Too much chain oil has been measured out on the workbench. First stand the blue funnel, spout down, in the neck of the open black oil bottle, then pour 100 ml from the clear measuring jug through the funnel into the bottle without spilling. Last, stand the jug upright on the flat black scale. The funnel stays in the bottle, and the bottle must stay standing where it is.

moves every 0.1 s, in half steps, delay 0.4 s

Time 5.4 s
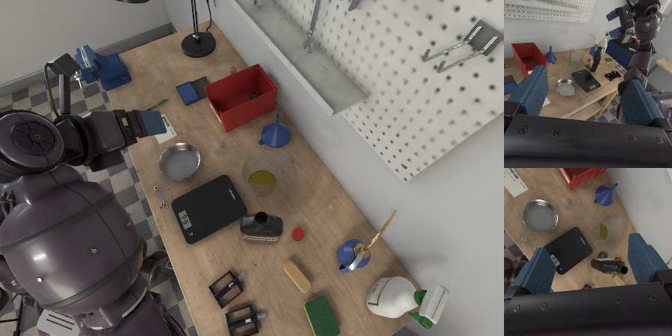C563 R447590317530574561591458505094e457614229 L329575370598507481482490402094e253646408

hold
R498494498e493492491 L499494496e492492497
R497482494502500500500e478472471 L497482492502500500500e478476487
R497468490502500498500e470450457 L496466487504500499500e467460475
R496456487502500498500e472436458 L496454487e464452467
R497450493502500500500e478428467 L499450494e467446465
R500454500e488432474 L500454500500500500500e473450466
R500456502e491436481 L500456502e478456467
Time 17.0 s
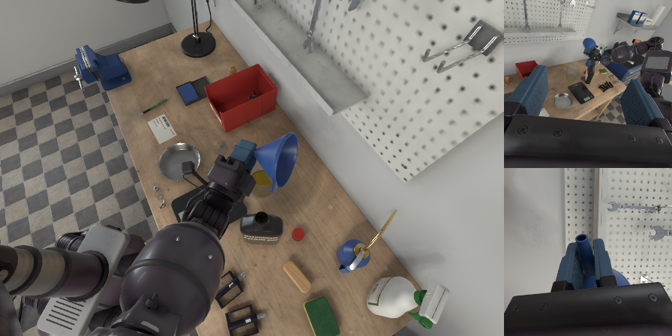C563 R496614319546495589473404508017e455561218 L329535370598507481481490402094e232600381

R512530455487484446500
R514536462490484444500
R515540464490484444500
R515540466489484446500
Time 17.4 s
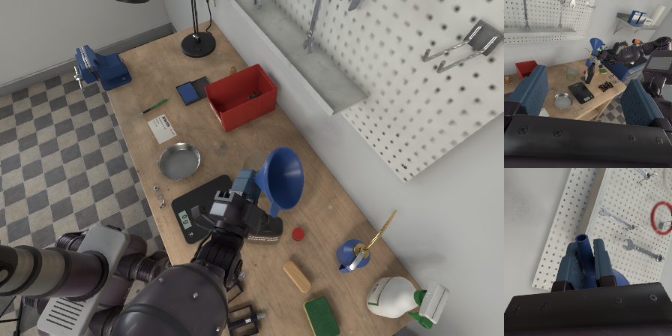C563 R497615304532494594438423516017e448556211 L329535370598507481481490402094e232600381

R515538468491484446500
R512538473493484451500
R512536486494488457500
R510532499495492467500
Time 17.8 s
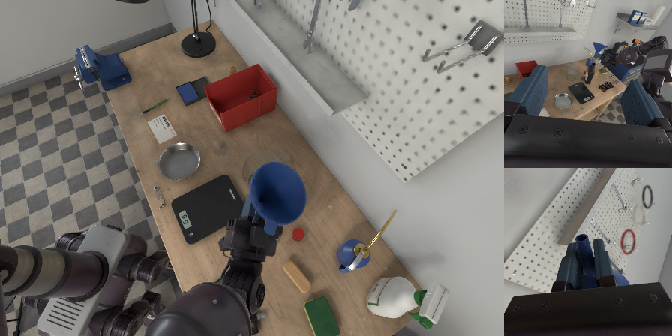C563 R500623295517491598410457512017e452558215 L329535370598507481481490402094e232600381

R506526513495494479500
R501518518498496488500
R501510518
R500506512
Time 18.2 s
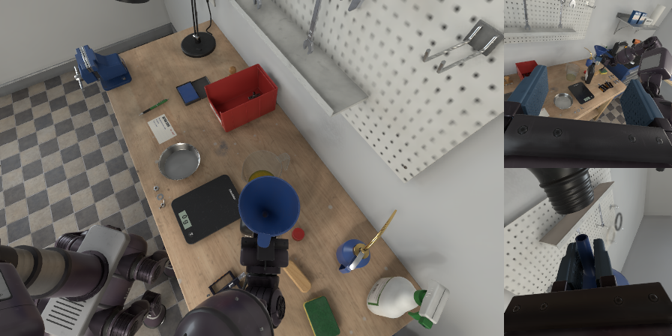C563 R503631290503493600400492503017e457562221 L329535370598507481481490402094e232600381

hold
R500500502
hold
hold
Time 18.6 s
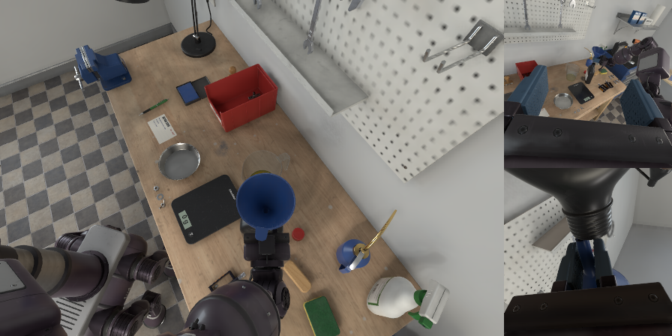C563 R503635293500494600400500500017e460565225 L329535370598507481481490402094e232600381

R496500497
R493502495
R489506494
R489510494
R492514497
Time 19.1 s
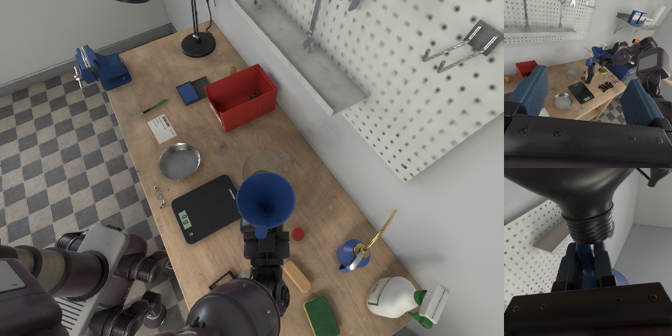C563 R503635294500494600400500500017e461566226 L329535370598507481481490402094e232600381

R496516497
R500514500
R500508500
R500504500
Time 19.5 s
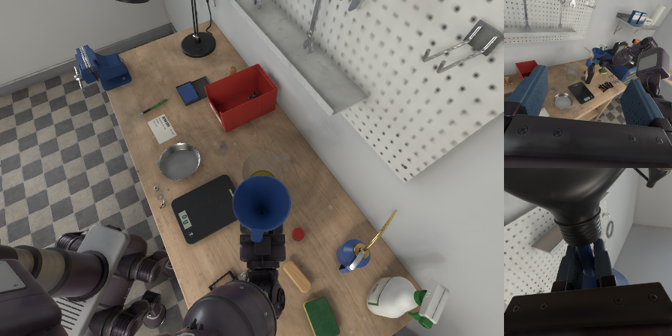C563 R501636293501494600400500501017e460565225 L329535370598507481481490402094e232600381

hold
hold
R500500500500500500540
R500500500500500500540
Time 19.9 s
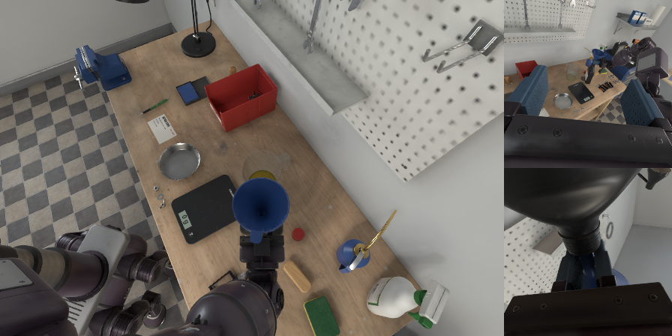C563 R501639293500494600400500500017e462567227 L329535370598507481481490402094e232600381

R500500500500500500540
R500500500500500500540
R500500500500500500540
R500500500500500500540
R500500500500500500536
hold
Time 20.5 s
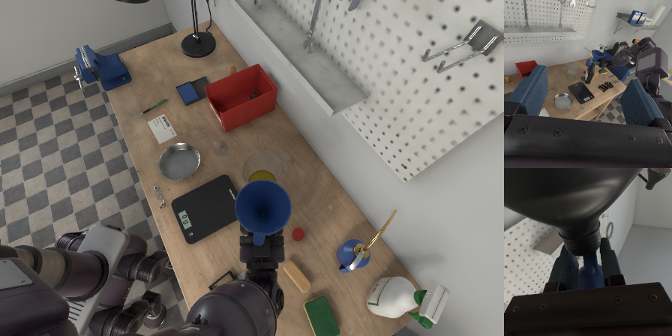C563 R501639293500494600400500500037e462567227 L329535370598507481481490402094e232600381

hold
hold
hold
R499502496
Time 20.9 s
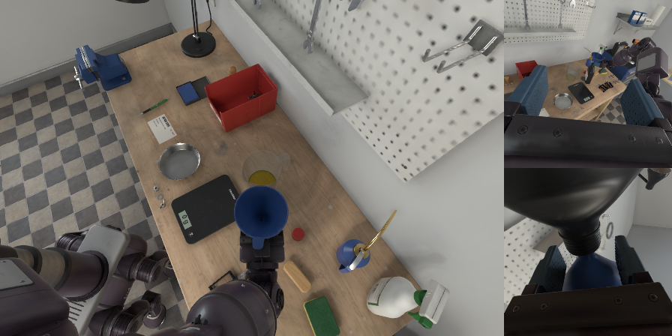C563 R501639293500494600400500500071e462567227 L329535370598507481481490402094e232600381

R500504488
R500506474
R500506458
R498506441
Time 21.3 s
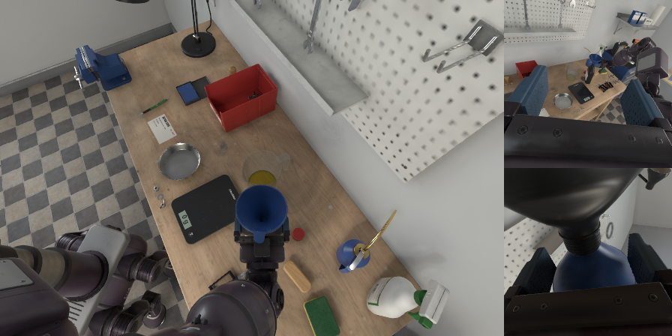C563 R501639293500494600400500500093e462567227 L329535370598507481481490402094e232600381

R497506433
R500506431
R501504437
R498502455
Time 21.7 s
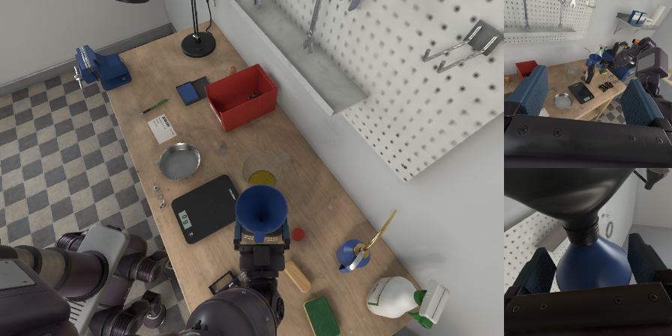C563 R501640287501494600400500501093e461567227 L329535370598507481481490402094e232600381

R500500474
R500500488
hold
hold
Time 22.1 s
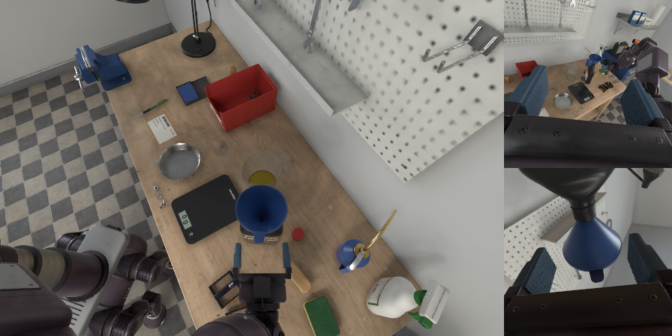C563 R501641272501494600400500501093e461567226 L329535370598507481481490402094e232600381

R496498501501502506500
R492498501502506514500
R484496500503510525500
R478494499505512535500
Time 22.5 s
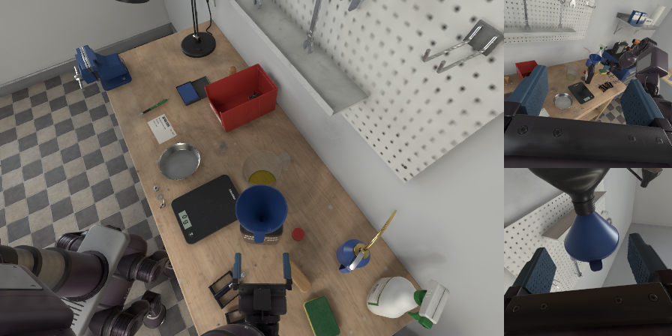C563 R501641269501494600400500501093e461567226 L329535370598507481481490402094e232600381

R470492498510516546500
R464492499511520552500
R464490499509520554500
R464492499508520556500
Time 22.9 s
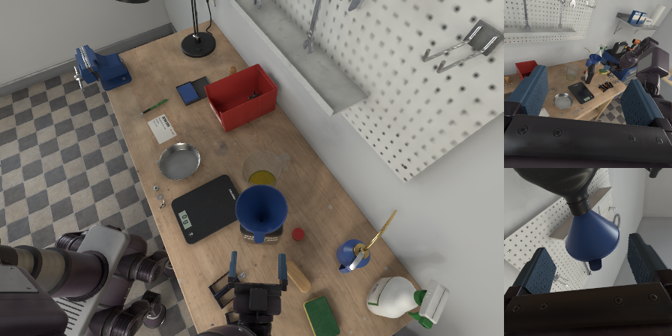C563 R498640269507493600401486506093e460565225 L329535370598507481481490402094e232600381

R462492499510520556500
R462494501512520556500
R465498507512518556500
R466502515514514557500
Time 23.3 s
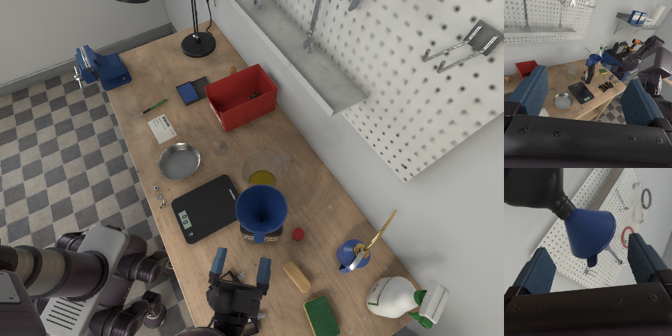C563 R491639269525492597416448517093e456560221 L329535370598507481481490402094e232600381

R468508530520510555500
R471514546527506552500
R475520561531502551500
R478524572535498549500
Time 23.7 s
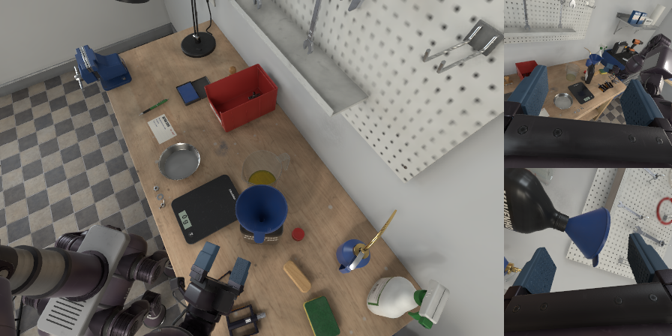C563 R483638269540497592444420522093e451554217 L329535370598507481481490402094e232600381

R477526578540496548500
R477528578540496548500
R479526578538496548500
R481526576536498547500
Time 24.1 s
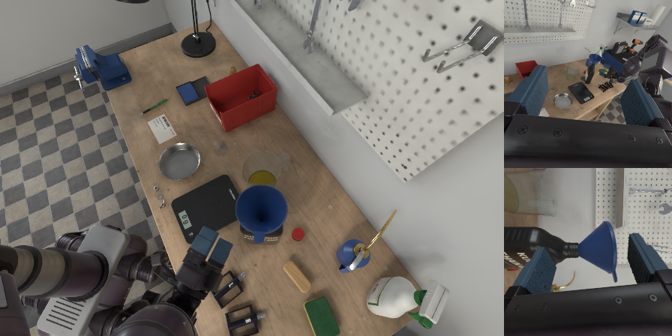C563 R477641278545498589483402506093e454557219 L329535370598507481481490402094e232600381

R484524572536502547500
R490524569532506547500
R501520563526512546500e518538555
R510514556518518545500e511522548
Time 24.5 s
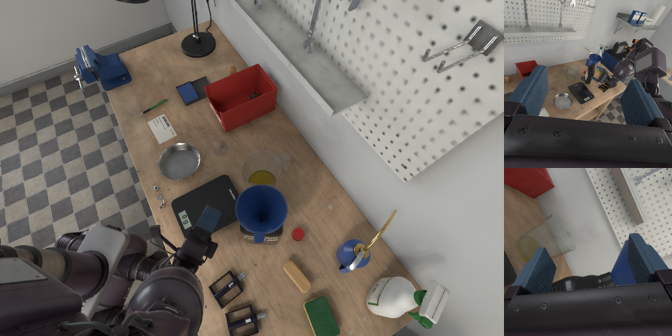C563 R472647297546487588524407474093e463570230 L329535370598507481481490402094e232600381

R519510549510524544500
R526508542504528545500
R531506537500532544500
R533504535498532542500
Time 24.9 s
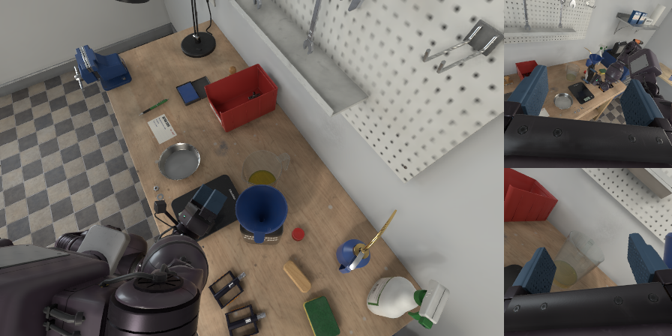C563 R471652312557486581551429452093e469581243 L329535370598507481481490402094e232600381

R534504533496532540500
R532506531496532540500
R530506530496530542500
R528506530496530542500
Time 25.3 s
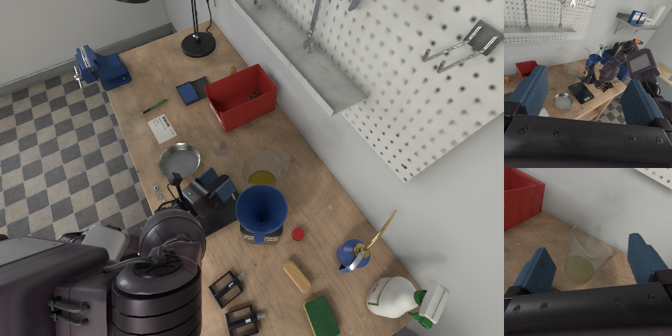C563 R476654321575506566559449438093e470581248 L329535370598507481481490402094e232600381

R526504530496530540500
R526504530497530538500
R526504530497528538500
R524504530497528538500
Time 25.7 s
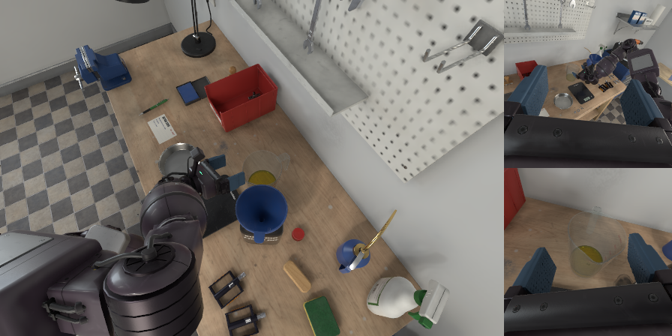C563 R483655328582532547557465425093e470579251 L329535370598507481481490402094e232600381

R522504527497530538500
R522506529496530540500
R522504529498528540500
R522504529499528538500e499498538
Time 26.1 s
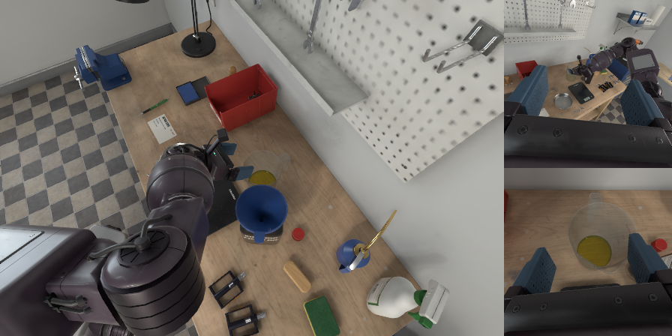C563 R489656335578557528547478414093e470577255 L329535370598507481481490402094e232600381

R518502527497526534500
R514502526498522530500
R512502518499518522500
R509500509498512514500
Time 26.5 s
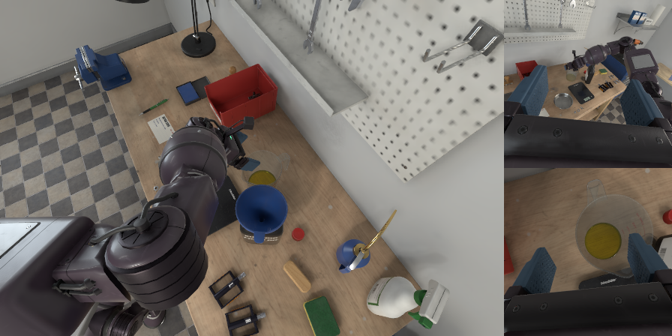C563 R494658341562578511532488406093e470577262 L329535370598507481481490402094e232600381

R503500505499504508500
hold
hold
hold
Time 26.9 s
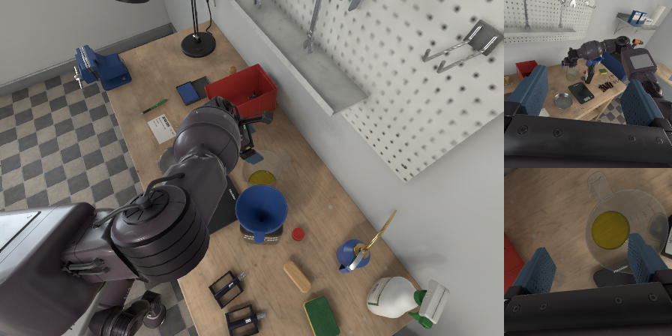C563 R497658346546589501518491402093e469577269 L329535370598507481481490402094e232600381

hold
R500508498500500500460
R503518496500500500460
R505532495500500500460
R507542493
R509544495500500500460
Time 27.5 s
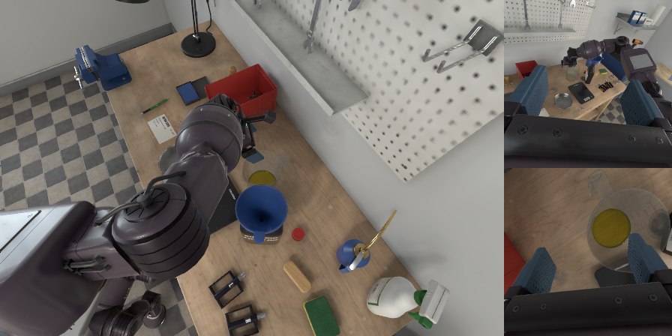C563 R497658347544590500518491402093e469578270 L329535370598507481481490402094e232600381

R510542497
R510538499
R510532499
R506522501
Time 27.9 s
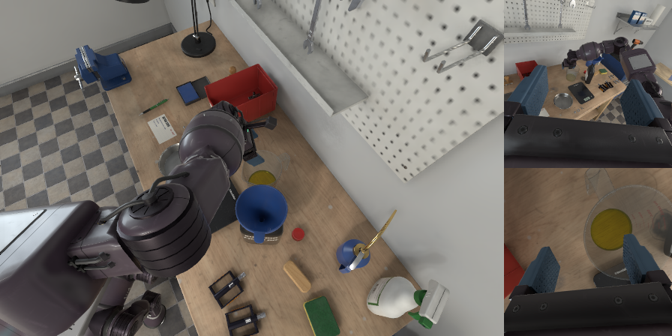C563 R498664345544590500518491402075e470580271 L329535370598507481481490402094e232600381

R504514501
hold
hold
hold
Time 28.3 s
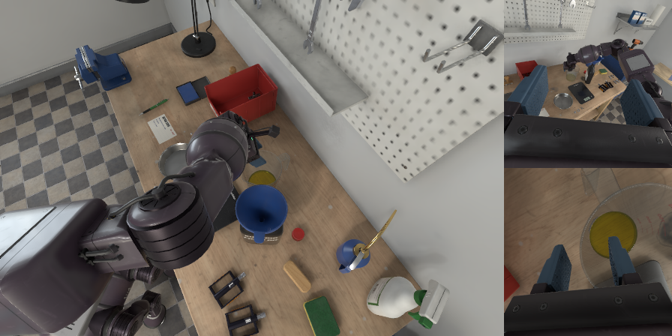C563 R500673345544590500518491402050e470584273 L329535370598507481481490402094e232600381

R500500500500500500460
R500500500500500500460
R500500500500500500460
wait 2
R500500500500500500465
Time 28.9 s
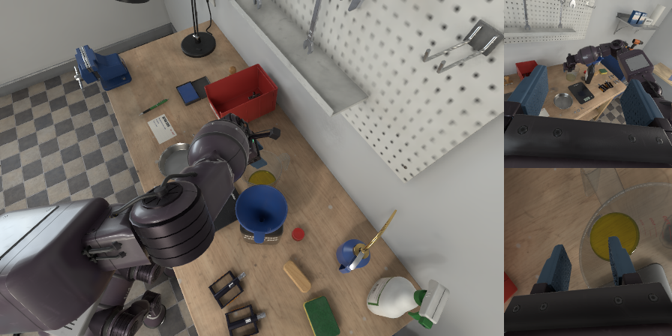C563 R501675345544590500518491402050e470585274 L329535370598507481481490402094e232600381

hold
hold
hold
hold
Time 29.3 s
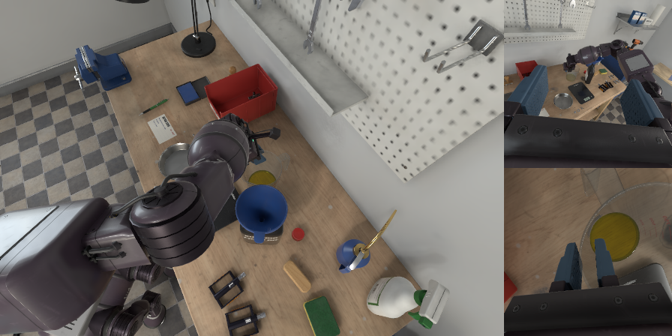C563 R501675345544590500518491402014e470585274 L329535370598507481481490402094e232600381

hold
hold
Re501510494
hold
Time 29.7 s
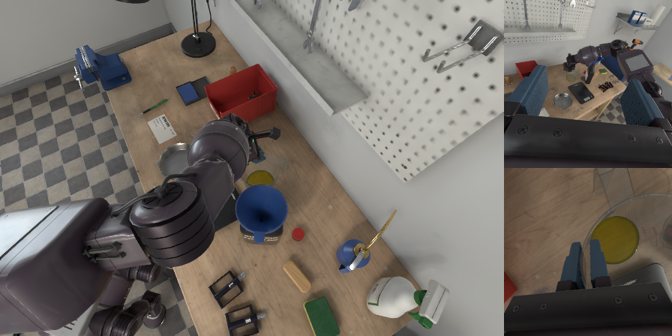C563 R501675345544590500518492402010e470585274 L329535370598507481481490402094e232600381

R500496498e502512488
R500488498e502506486
R500474498e501494490
R496460499500498498500e500484486
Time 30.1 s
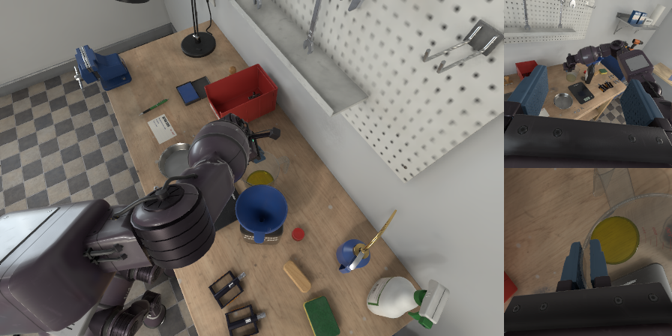C563 R501675345544590500518492402009e470586273 L329535370598507481481490402094e232600381

R492444501500494498500
R488430500501490496500
R484420500503486496500
R478416501503480494500
